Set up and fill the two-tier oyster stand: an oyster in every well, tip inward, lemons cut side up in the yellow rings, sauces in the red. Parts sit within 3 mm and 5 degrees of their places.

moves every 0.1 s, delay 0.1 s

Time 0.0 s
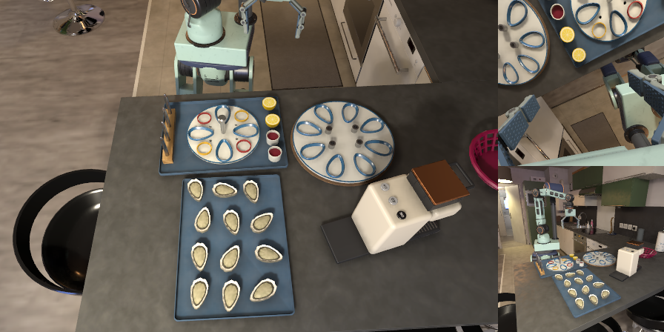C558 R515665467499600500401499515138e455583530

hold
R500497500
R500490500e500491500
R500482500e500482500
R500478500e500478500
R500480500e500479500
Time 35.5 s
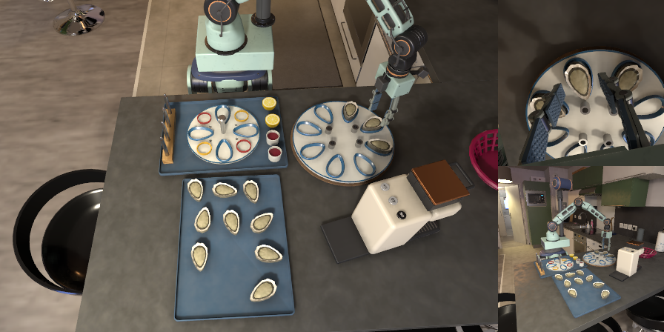C558 R605720438501600500539500408060e548606490

hold
hold
hold
R499510500500499500500
R498520500
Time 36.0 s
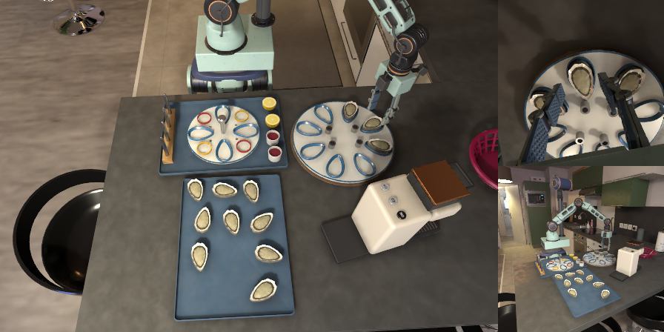C558 R605721439499600500544500410060e548607491

R499522499500499500500
R499518499
R499511499
R499506500
hold
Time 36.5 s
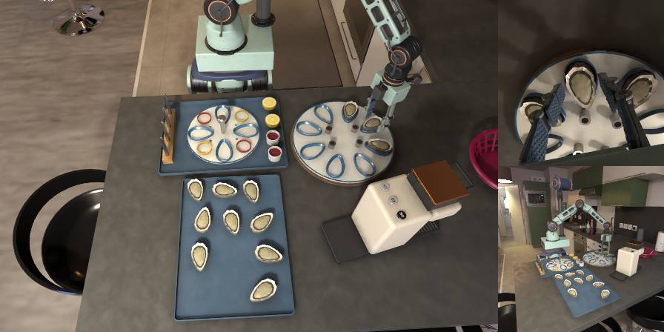C558 R604730439499600500545500411060e551611489

hold
R500500500500500500480
hold
hold
hold
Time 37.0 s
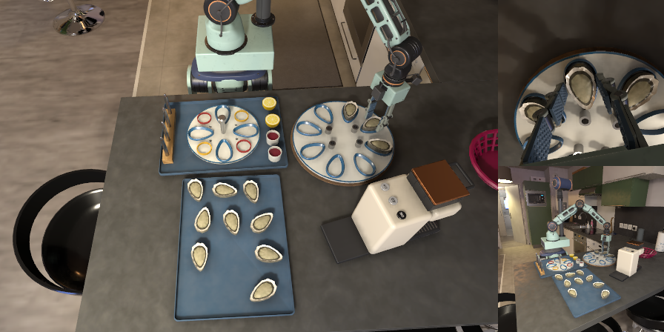C558 R604730439499600500545500411045e551611489

hold
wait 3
R501497500500501500500
R502496500500503500500
R502499501
R501504501
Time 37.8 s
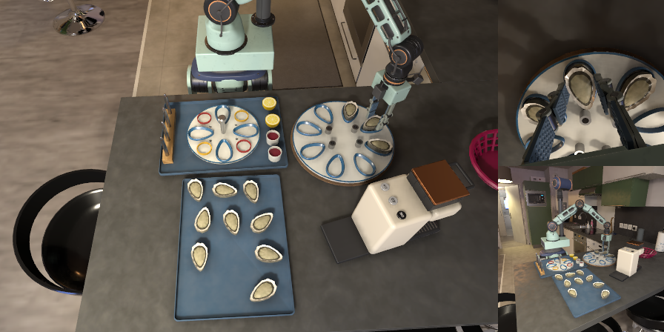C558 R605729439499600500543500410043e551611489

hold
hold
hold
R500500500500501500512
hold
R500500500500500500500
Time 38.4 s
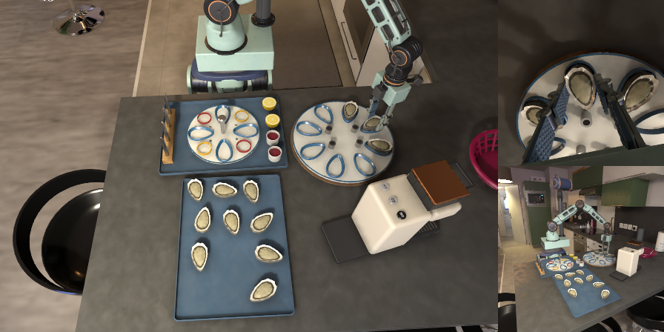C558 R605730439499600500542500409047e551611489

hold
hold
hold
R499488499
R496477496500502499538
R485474483501507497500e486484496
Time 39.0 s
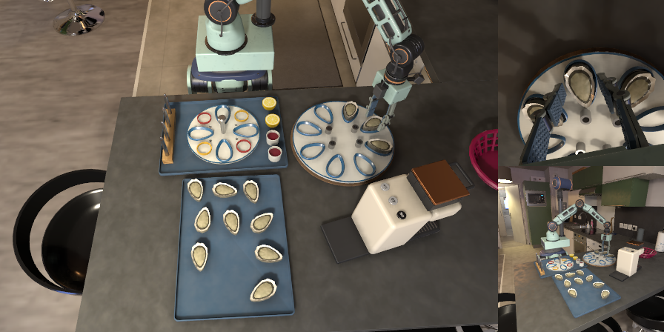C558 R605727439500600500542500409056e551610489

R474480469502513495500e483483487
R467489457502517493500e481485478
R464497452502519493500e482490472
R462501448502519493500e483494470
R463501446501519492500e483497469
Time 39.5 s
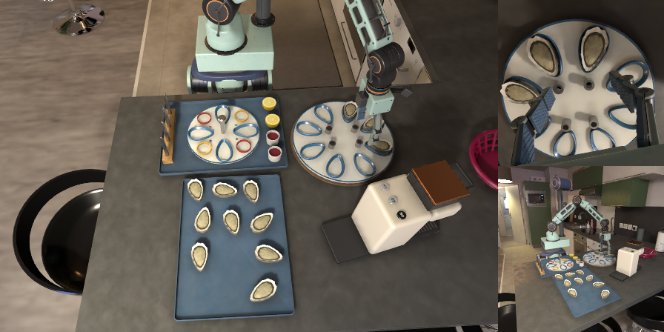C558 R591720422509600501519500402094e542602481

R464501445500518492500e483499470
R465501445499518493500
R466501445499517494500
R465501444498517494500
R465501445498516494500
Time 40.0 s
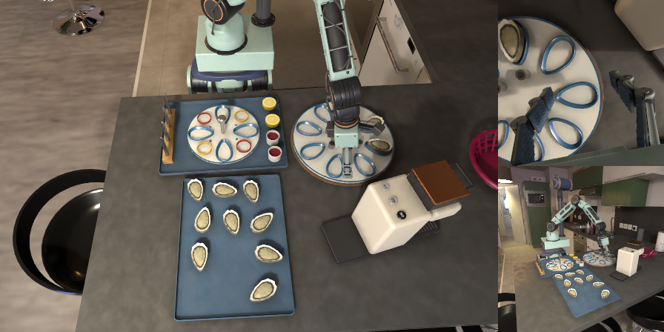C558 R570721389524597496482500402094e533603464

R464502445497515494500e484511471
R465501445497515494500e485512472
R464501445497515494500e484514472
R464500445497515494500
R463501446496514495500
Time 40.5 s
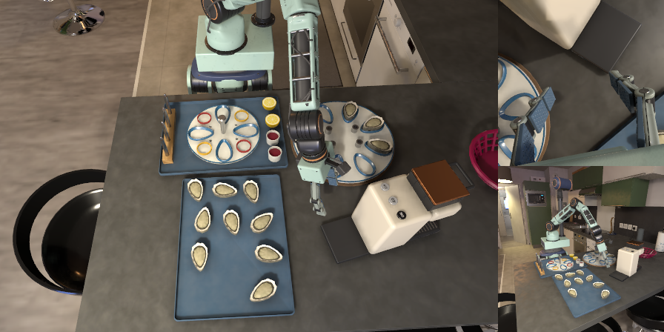C558 R553721363531594485457500410094e524609447

R463501447496514495500
R463501447496514495500
R462501447496513496500e482523476
R461500447495513496500e482525477
R460500448495513496500
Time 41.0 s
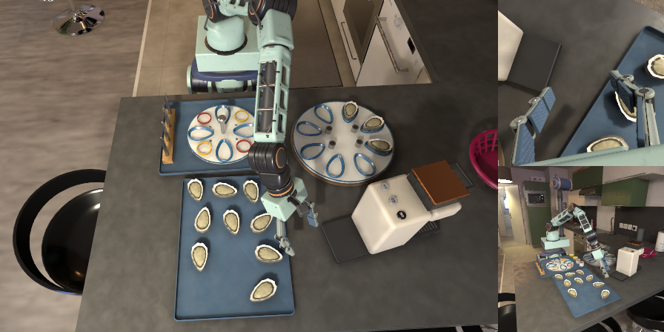C558 R530722331533589470434500425094e513620432

R459500449495513497500
R461501452495512497500
R465501457496511497500
R473500467496509498500
R482500478497506499500
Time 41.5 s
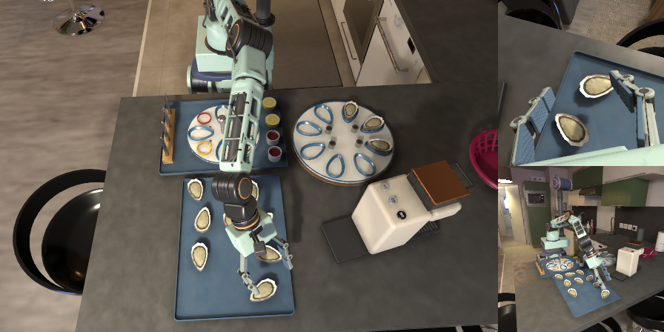C558 R511723307531586458420500440094e499637420

R492499490
R497500497
hold
hold
hold
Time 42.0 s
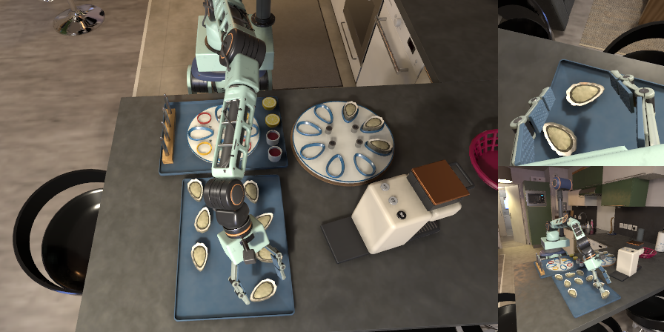C558 R506723301529584455417499445094e495641418

R500512500
R500523500
R500527501
R501522501
R500514501
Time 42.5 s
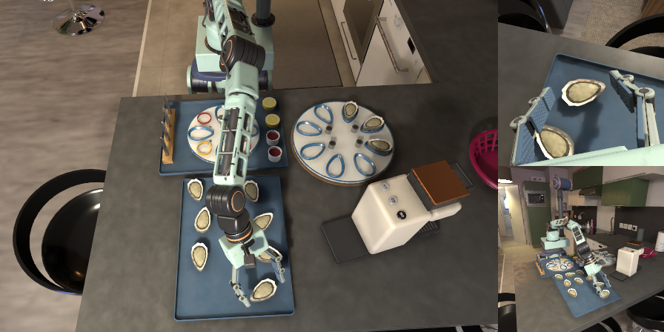C558 R506731302529584455417499445094e495645417

R499507500
hold
R500500500
R501500500501500500480
hold
hold
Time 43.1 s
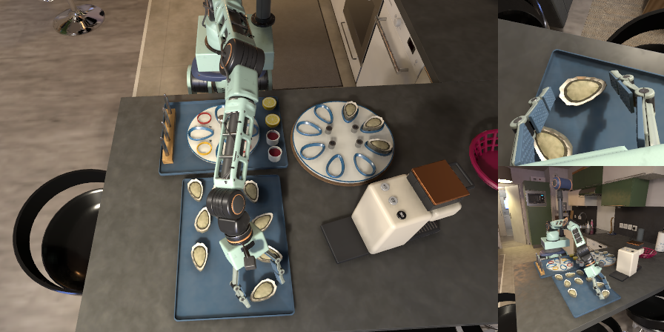C558 R506734302529584455417499445094e495647417

hold
hold
hold
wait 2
R500488501500501499500
R503476504500503499500e511479507
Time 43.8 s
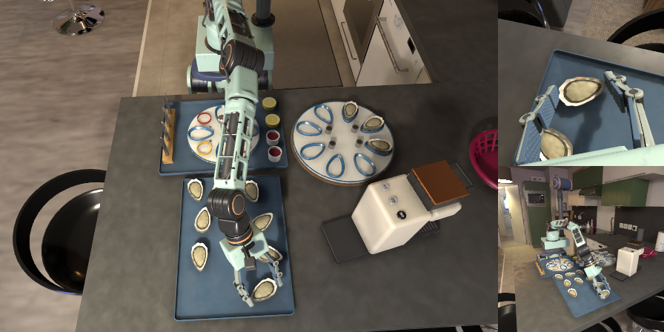C558 R506734302529584455417499445077e495648417

R511471516500509500500
R521477530500516501500
R527485539500521501500
R528494543501522501500
R528500545501523500500e556479542
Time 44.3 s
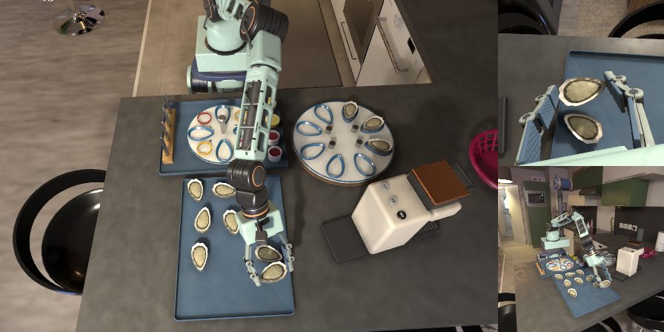C558 R512723310522584450408500460077e511627428

R530500546501524500500e560491545
R532499546501524501500e562502550
R533499547501524501500e563514554
R535500547501524500500e560525557
R537499548500524500500
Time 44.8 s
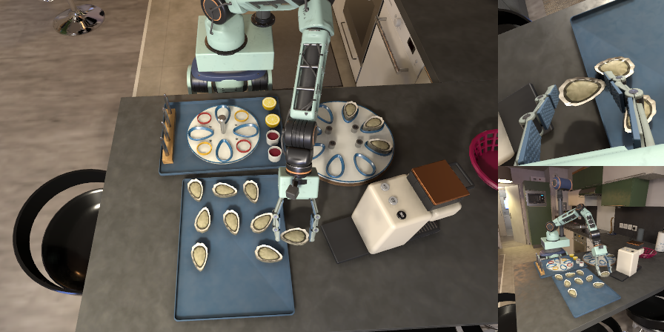C558 R530722337496584446400500506077e541622453

R539499549500524501500
R541499549501524501500
R543499550501524501500
R544500550501524501500e520538537
R547500549501524501500
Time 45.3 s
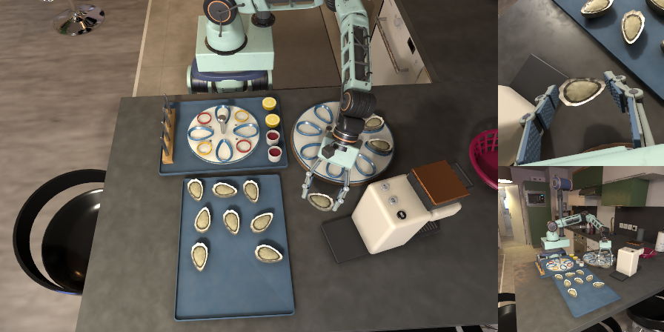C558 R548721361476584452410500545077e563640482

R548500547501523501500
R549500546501522500500
R549500544501521500500
R547503540501519500500
R543508534501517500500
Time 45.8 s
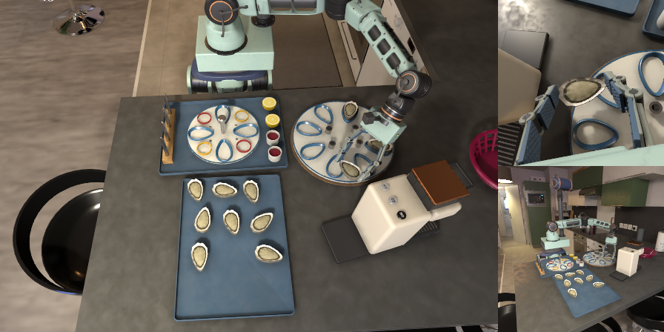C558 R574720386458584466437499578077e567652489

R530512524501512500500
R517515514501507500500
R507511506500503500500
hold
hold
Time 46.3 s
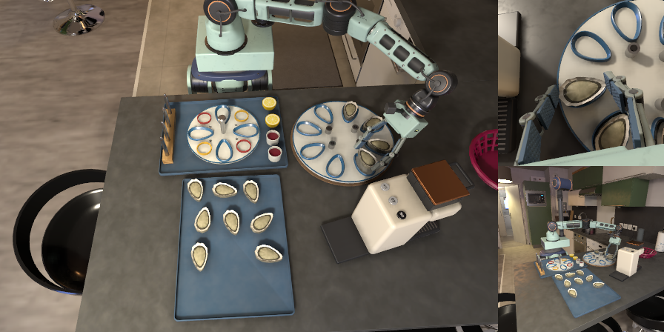C558 R590725399451584477456499590077e565659480

hold
R500504499500501500500
R499509498499502500500
R499512498499502500500e500512497
R500511500e500511500
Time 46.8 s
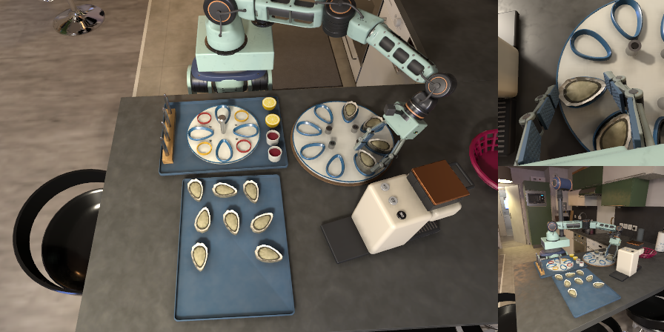C558 R590727399450584477457499590077e565660479

R500506500e500505500
hold
hold
R500501500500500500512
hold
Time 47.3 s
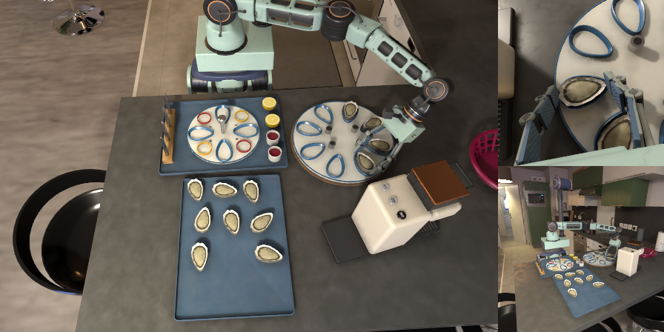C558 R590730399450584477458500591077e565663479

hold
hold
hold
hold
R499488500
R495476498500501499471
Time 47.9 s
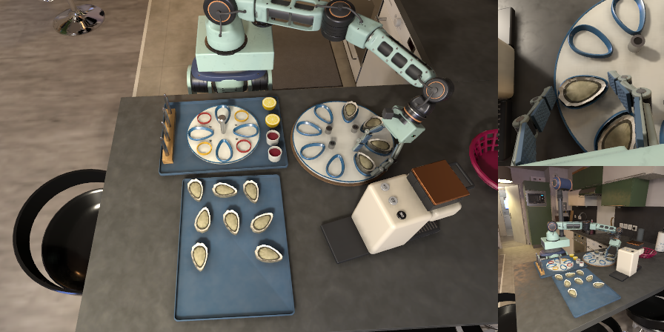C558 R590730399450584477458500591089e565663479

R482474493502504495500
R469480487504506492500
R461489483504508489500
R459496481504509488500
R459501479504509488500e493482488
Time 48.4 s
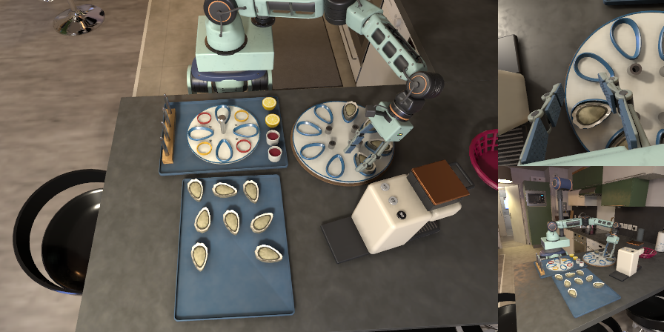C558 R576720393460591486467500595060e565650482

R460501477503510488500e491484482
R461501476502510488500e489483478
R461501475502509487500e486483473
R462501474502509487500e483484470
R462501472502509487500e480487467
